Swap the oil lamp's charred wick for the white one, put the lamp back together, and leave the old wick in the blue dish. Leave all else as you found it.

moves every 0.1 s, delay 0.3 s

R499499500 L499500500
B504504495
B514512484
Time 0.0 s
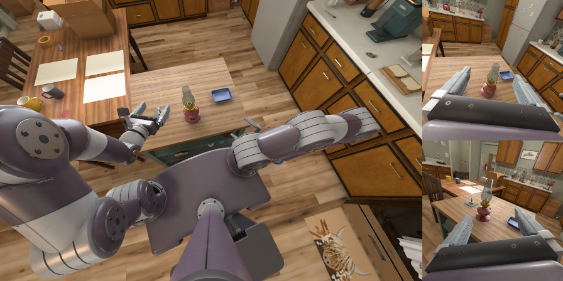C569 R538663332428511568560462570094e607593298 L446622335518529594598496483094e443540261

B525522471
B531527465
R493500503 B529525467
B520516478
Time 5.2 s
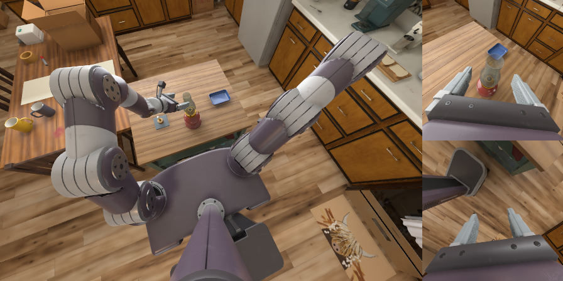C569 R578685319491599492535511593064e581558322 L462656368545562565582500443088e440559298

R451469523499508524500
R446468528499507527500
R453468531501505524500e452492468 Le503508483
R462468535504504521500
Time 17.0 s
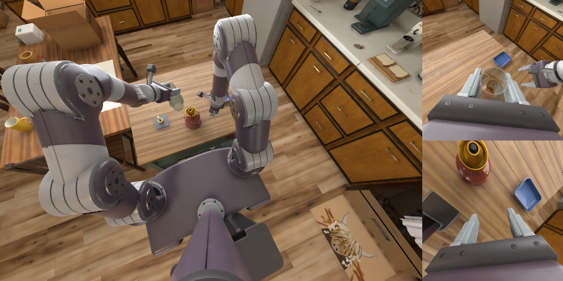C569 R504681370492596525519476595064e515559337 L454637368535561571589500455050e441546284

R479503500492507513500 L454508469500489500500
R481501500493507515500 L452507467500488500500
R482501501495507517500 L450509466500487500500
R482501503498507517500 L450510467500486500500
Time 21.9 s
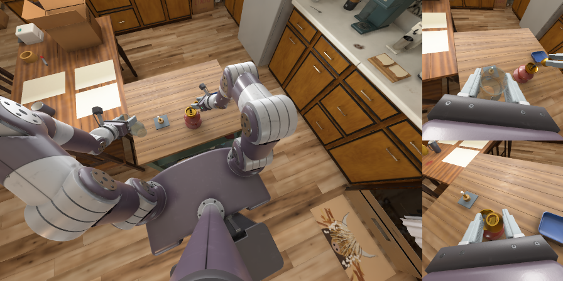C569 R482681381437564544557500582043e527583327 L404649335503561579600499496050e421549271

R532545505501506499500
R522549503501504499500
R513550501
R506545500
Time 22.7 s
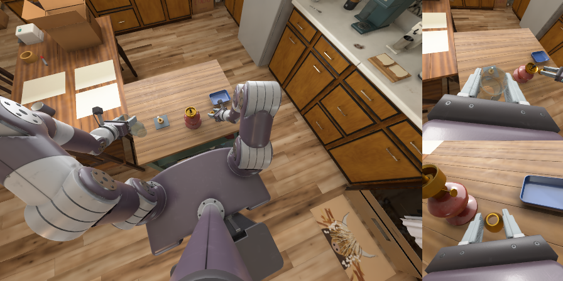C569 R503718385443564552568500574043e536616337 L404649335503562579600500496050e420549271

hold
R500500498
hold
R500499499500500500519
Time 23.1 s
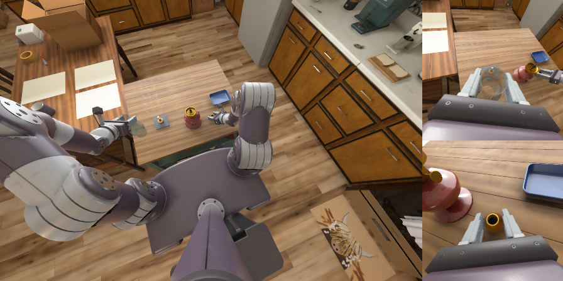C569 R503725385444564552568499574043e536620337 L404649335503561579600499496050e420549271

hold
hold
hold
R500497499
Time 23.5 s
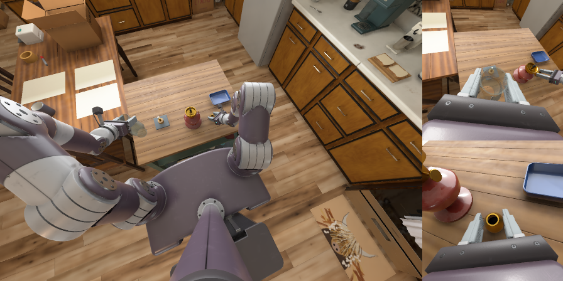C569 R503725385444564552568499573062e536620337 L404649335503561579600499496050e420549271

R500484499
R500470499
R499458499
R497454499
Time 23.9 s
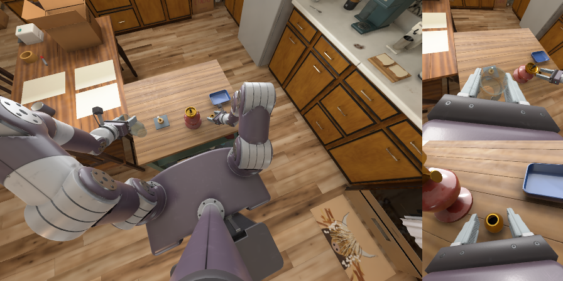C569 R503722385444564552568500573062e536618337 L404649335503561579600499496050e420549271

R494452498
R489453496500499501497
R482453494500497501500
R473454492500493500497
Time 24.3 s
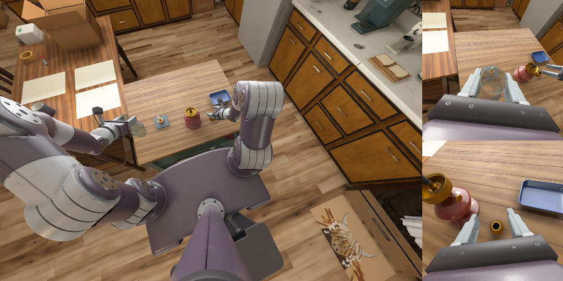C569 R502705385444564553568499573062e535601334 L404649335503561579600499496050e420549271

R463460489499490500497
R454468486499489501497
R449478485500488501497
R452488485500487501497
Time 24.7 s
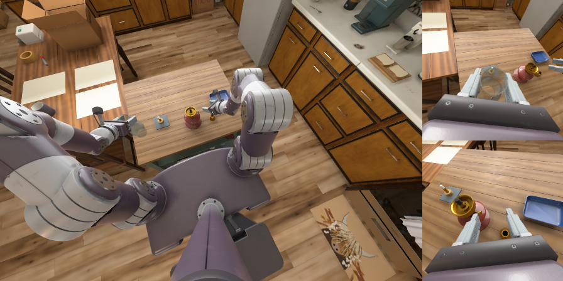C569 R491687382441565548562499578056e530584329 L404649335503561579600500496050e420549271

R466500489500491501497
R481509493500496501497
R492508496500499501497
R498502498500500501497
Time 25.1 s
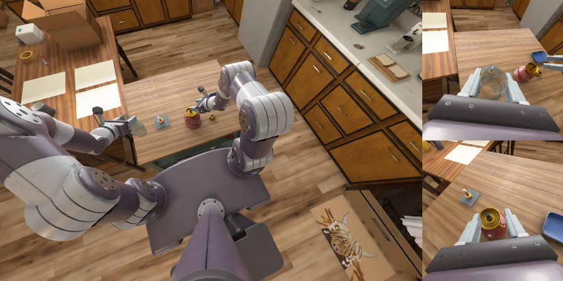C569 R473682376434565538550500587050e521581327 L404649335503561579600499496050e421549271

R500499499500500500497
R501499499
hold
R500501499500500500486
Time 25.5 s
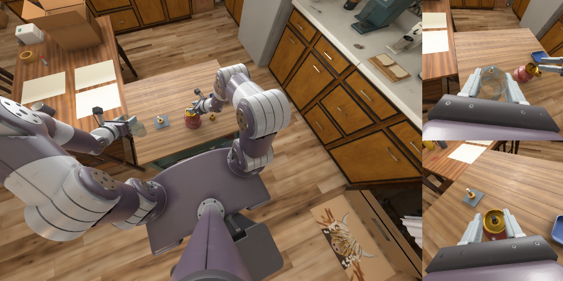C569 R471684376433564538549500587044e519583327 L404649335503561579600499496050e421549271

R495508502
R491516504
R492518504
R495516503
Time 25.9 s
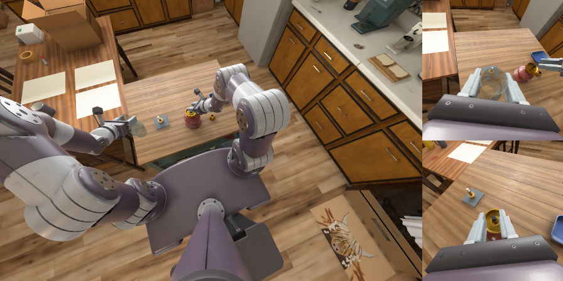C569 R470685376433564537549500587030e519584328 L404649335503561579600499496050e421549271

R498514501501499500500
R500512499
R501506499
hold
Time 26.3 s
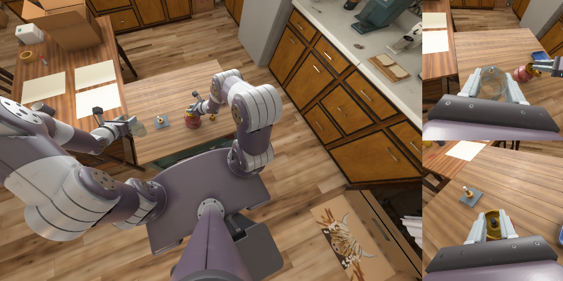C569 R467693377433564537549500587030e517591330 L404649335503561579600499496050e421549271

hold
R501499499500500500482
hold
hold
hold
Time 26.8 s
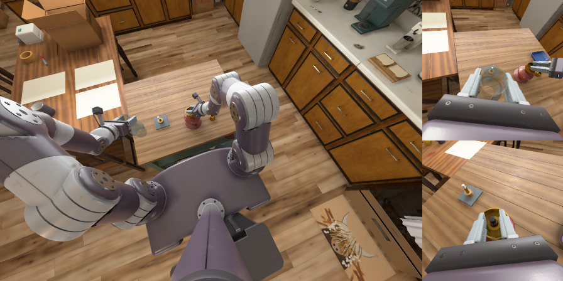C569 R467695377433564537548500588030e516593331 L404649335503561579600499496050e421549271

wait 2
R500484500500500500497
R501468500500500500497
R506461504500500500497
R513465509500501500500
